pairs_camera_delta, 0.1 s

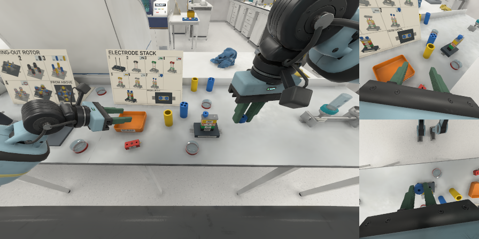R 168 -6 320, 0 66 75, -99 9 -8, 22. L -218 -18 469, 58 -5 81, 70 53 -47, 56. Base. Head 0 49. Camera 500, 0 -66 -75

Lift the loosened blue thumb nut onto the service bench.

R: position x=+13 y=+40 z=-18 rotation rx=-0.5 ry=+0.0 rz=+0.0 grip=-22 | L: position x=+0 y=+0 z=+0 rotation rx=-0.1 ry=-0.1 rz=+0.0
